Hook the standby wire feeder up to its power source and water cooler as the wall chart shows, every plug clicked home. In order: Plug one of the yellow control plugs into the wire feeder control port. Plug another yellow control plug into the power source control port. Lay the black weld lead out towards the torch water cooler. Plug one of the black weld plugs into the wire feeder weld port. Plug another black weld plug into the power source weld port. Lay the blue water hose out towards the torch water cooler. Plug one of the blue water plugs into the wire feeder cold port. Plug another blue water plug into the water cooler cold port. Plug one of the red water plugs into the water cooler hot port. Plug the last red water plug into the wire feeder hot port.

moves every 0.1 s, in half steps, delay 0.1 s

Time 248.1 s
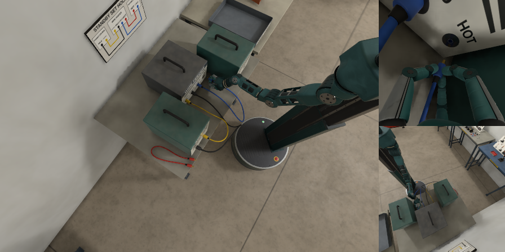C573 R535813433450557565552459575014t500482652i508504648m483510652e622763364

R586474434510494508500t500512494i495497497m515491492
R594488431510494508500t500513493i494496496m516490491
R596494431510494508500m516490491
R600498437510494508500m515490491
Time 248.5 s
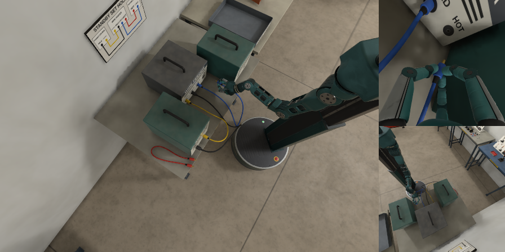C573 R551809420445551566550457575013t500483652i507504648m484510652e641769347

R605502446510494508500m515490492
R611502468510496506500m515490491
R613502493510498506500m515489491
R607502525510504508500m515489491
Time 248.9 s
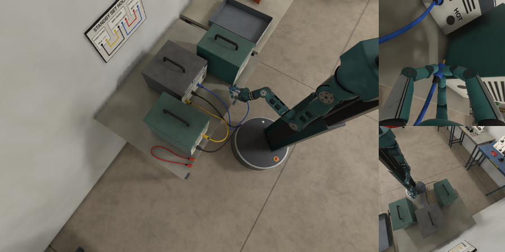C573 R574809411440544567550455574013t500483652i507504648m484509652e653768330

R598502550508510508500m515489492
R587502573508520506500t500513494m515489492
R577502586507526505500i495496497m515489492
R571502595506526502500m515489491
